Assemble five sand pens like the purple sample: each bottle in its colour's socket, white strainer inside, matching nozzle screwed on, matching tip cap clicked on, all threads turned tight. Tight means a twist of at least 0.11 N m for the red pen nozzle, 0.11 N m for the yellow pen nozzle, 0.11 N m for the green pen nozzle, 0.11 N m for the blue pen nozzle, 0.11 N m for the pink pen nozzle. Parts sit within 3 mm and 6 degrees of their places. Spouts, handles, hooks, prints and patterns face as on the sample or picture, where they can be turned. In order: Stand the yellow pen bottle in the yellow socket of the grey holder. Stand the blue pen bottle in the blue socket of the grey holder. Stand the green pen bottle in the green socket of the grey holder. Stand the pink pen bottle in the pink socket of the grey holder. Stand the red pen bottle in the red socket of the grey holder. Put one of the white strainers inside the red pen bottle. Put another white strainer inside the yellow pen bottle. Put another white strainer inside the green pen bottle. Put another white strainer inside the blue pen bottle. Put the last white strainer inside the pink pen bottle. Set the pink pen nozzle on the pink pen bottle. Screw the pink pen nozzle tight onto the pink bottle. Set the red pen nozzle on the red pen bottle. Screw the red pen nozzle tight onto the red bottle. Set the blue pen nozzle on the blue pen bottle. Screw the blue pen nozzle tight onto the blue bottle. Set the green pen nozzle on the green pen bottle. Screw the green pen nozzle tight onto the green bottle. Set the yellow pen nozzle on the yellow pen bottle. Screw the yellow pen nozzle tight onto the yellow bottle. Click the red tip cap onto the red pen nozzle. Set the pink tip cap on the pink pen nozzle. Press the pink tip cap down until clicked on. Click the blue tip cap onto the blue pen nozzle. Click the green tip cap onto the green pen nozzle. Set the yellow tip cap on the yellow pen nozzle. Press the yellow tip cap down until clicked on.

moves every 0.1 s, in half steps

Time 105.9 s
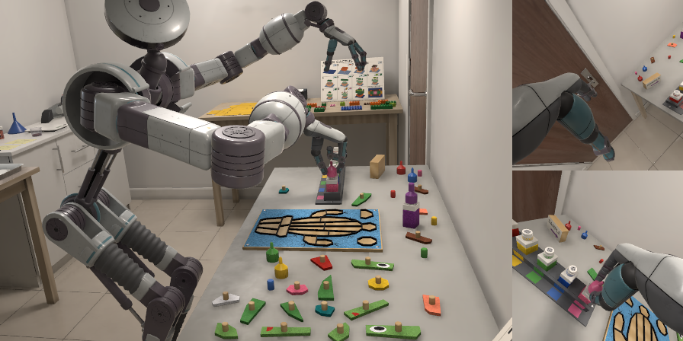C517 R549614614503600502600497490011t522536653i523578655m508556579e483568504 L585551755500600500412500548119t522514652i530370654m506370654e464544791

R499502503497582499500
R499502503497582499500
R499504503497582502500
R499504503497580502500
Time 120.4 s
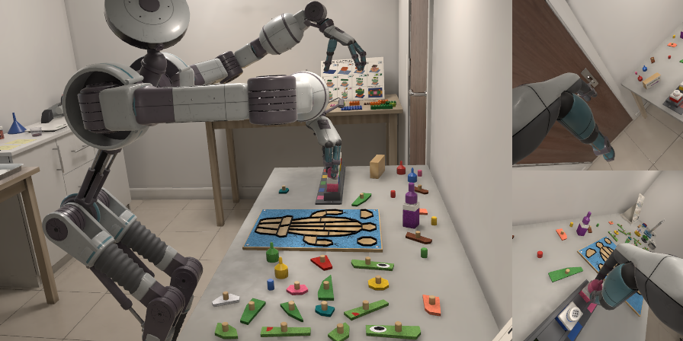C517 R549615614501600500513500401011t521537653i523579655m509556579e505543539 L585551755500600500412500548119t522514652i530370654m506370654e464544791

R501500502498530501500
hold
hold
hold
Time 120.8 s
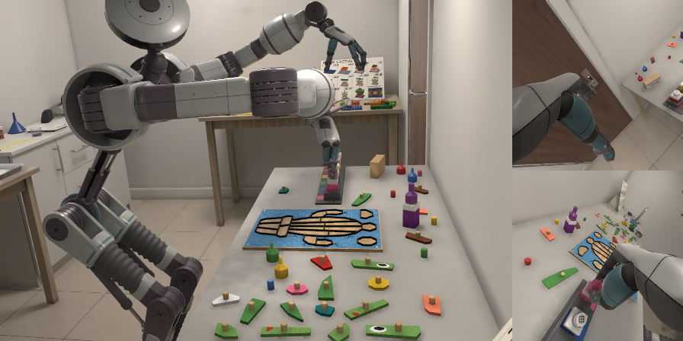C517 R549615615501600500493500400011t522537653i523579655m509556579e506541542 L585551755500600500412500548119t522514652i530370654m506370654e464544791

R500500500501502502500t502517496i502483495e501472509
R500500500501504502500t501504499i501496499e501468509
R501500502500504500500t500499500i500501500e501476509
hold
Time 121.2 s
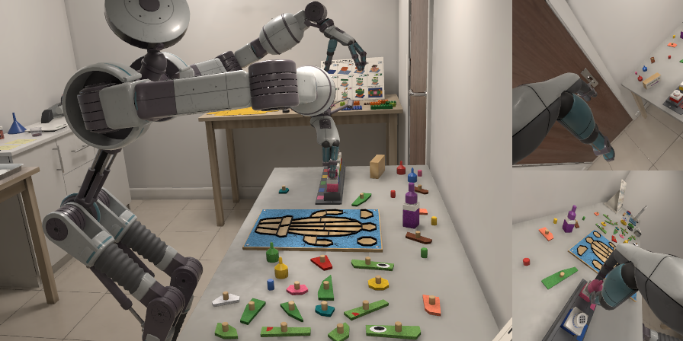C517 R548615615500600500491500400013t521535653i523581655m509556579e506537543 L585551755500600500412500548119t522514652i530370654m506370654e464544791

Rt500499500
R499502498500494500500i500500499
R501500497501460502500t500497500i499503500e493466488
R501498497503424501500t500494500i499506500m500499505
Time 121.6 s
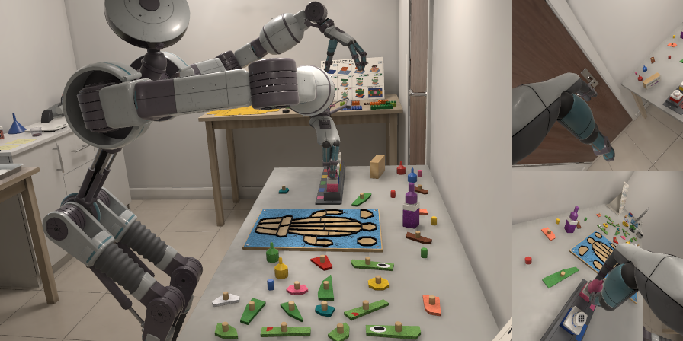C517 R549615615500600500500500400015t521534653i523582655m509556579e505534543 L585551755500600500412500548119t522514652i530370654m506370654e464544791

R501494497502402499500m500500507e475446447
R499496498502396499500t501498500i500502500m500500507
R501498497502394499500m500500507e460462424
R501500497502394499500t500501500m500500503e454486411
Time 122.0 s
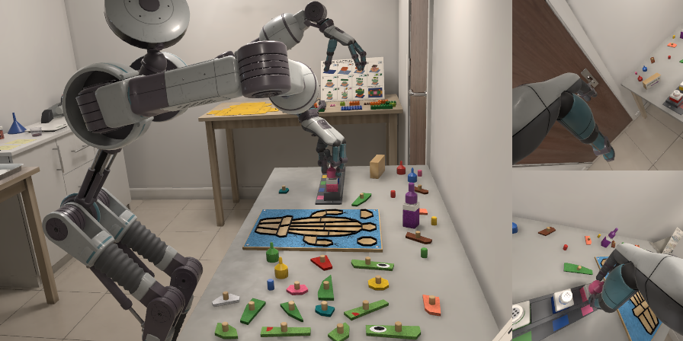C517 R549615614499600500557500418022t521529653i522587655m509555586e500525531 L585551755500600500412500548119t522514652i530370654m506370654e464544791

R501500497502394499500m500500503
R500500500503394498500m500500503e441504396
R499498498504392500500
R499498498504394500500e436498410
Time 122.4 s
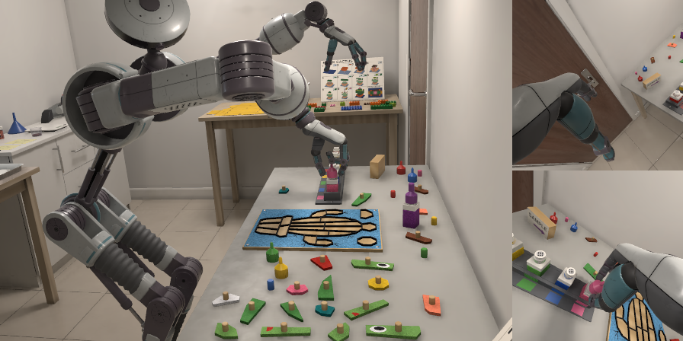C517 R549615614499600499597500477021t521530653i523587655m509555591e489525513 L585551755500600500412500548119t522514652i530370654m506370654e464544791

R502500499504402500500m500499502
R503498501504410500500
R503500501504418500500e466488464
R503498498504430500500
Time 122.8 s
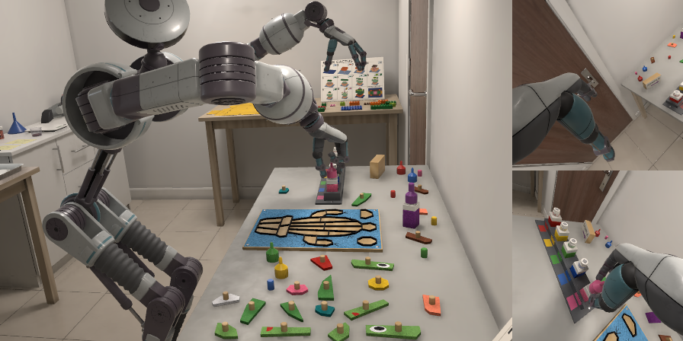C517 R549615614499600499591501542020t521530653i523587655m509554593e481523502 L585551755500600500412500548119t522514652i530370654m506370654e464544791

R503498501504440500500
R503498501503444501500
R503500501503446501500
R503498501503446501500e501556486
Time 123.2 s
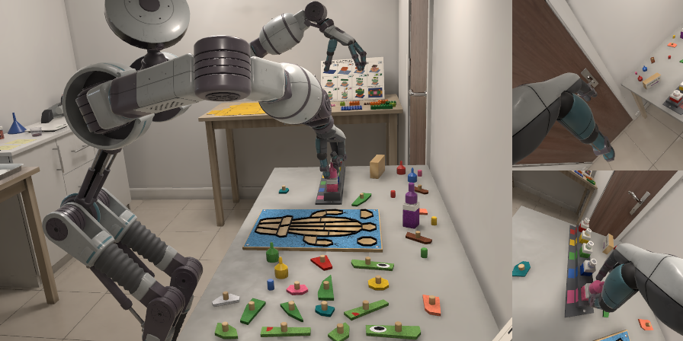C517 R549615614500600499561500579020t521530653i523587655m509554593e479522501 L585551755500600500412500548119t522514652i530370654m506370654e464544791

R503500501503446501500e502596480
R502502499501446502500
R502500499501440502500
R501500502500432500500
